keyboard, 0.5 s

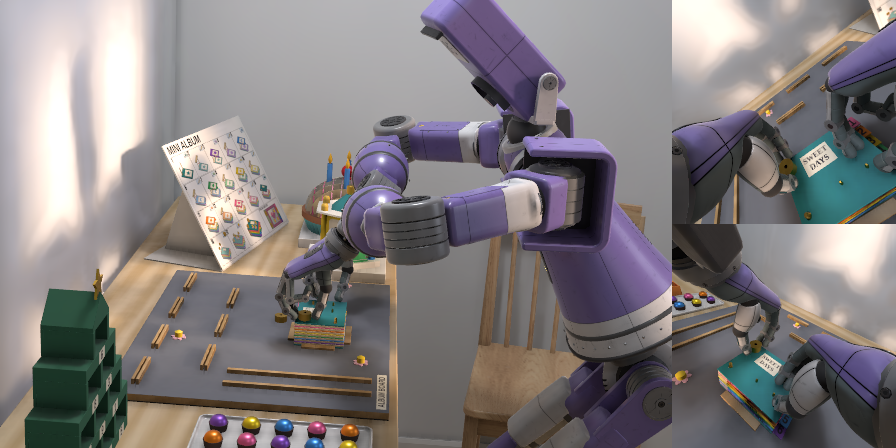R 30 686 1837, 8 94 -33, -97 -1 -26, 14, tips 15 33 124, 23 61 125, 7 62 126, -10 41 66. L -17 686 1746, 0 100 0, 100 0 -9, 24, tips 15 -27 125, 24 -66 125, 7 -66 126, -10 -40 66. Base. Camera 763, 2 28 96, 100 -6 0

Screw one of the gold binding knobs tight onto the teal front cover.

R> middle 0 -1 0 L> a1 r1 x21 thumb 0 -5 0 index 0 5 0 middle 0 6 0
